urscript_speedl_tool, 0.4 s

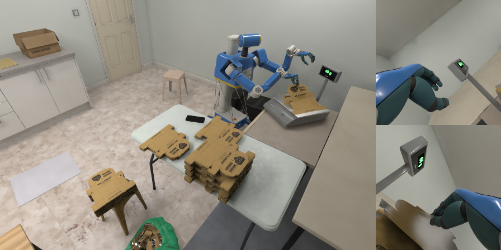R 985 868 1664, 27 56 -78, 18 -83 -53, 0, tips 15 37 126, 22 47 125, 4 48 127. L 1138 739 1855, 46 69 -56, -44 72 54, 32, tips 15 -23 124, 21 -70 125, 4 -70 125. Base. Camera 1832, 0 63 78, 100 0 0

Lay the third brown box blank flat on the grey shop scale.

speedl(in_tool([-0.001, -0.182, 0.042, 0.00, 0.00, 0.00]), a=5) # right
rq_move(255) # right
set_thumb([0.000, 0.000, 0.000]) # right
set_index([0.000, 0.000, 0.000]) # right
set_middle([0.000, 0.000, 0.000]) # right
speedl(in_tool([0.000, 0.000, 0.000, 0.00, 0.00, 0.00]), a=5) # left
rq_move(169) # left
set_thumb([0.000, 0.000, 0.000]) # left
set_index([0.000, 0.000, 0.000]) # left
set_middle([0.000, 0.000, 0.000]) # left
set_base([0.000, 0.000, 0.000])
